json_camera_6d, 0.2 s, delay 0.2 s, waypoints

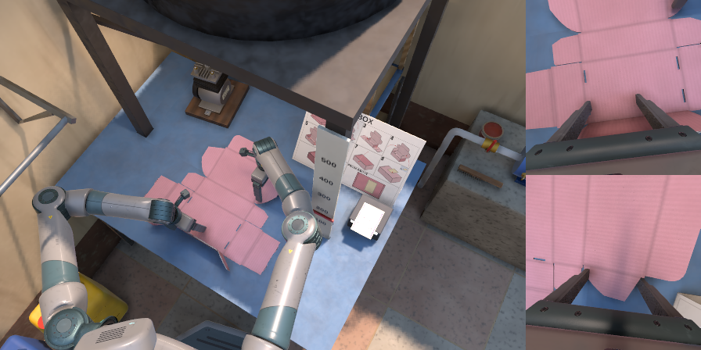R 17 43 1681, 4 49 87, 53 -75 40, 111. L -268 173 1645, 20 22 95, 85 44 -28, 104. Base. Camera 1548, -7 -44 -89
{"right": {"position": [0.017, 0.043, 1.681], "rotation": [-0.849, -0.444, 0.286, 0.526, -0.749, 0.402], "gripper": 0.111}, "left": {"position": [-0.268, 0.173, 1.645], "rotation": [0.485, -0.868, 0.103, 0.851, 0.442, -0.282], "gripper": 0.104}, "base": [0.000, 0.000, 0.000]}

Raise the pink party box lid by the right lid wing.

{"right": {"position": [0.010, 0.039, 1.653], "rotation": [-0.855, -0.438, 0.277, 0.518, -0.751, 0.410], "gripper": 0.110}, "left": {"position": [-0.268, 0.180, 1.659], "rotation": [0.478, -0.870, 0.119, 0.858, 0.434, -0.274], "gripper": 0.104}, "base": [0.000, 0.000, 0.000]}
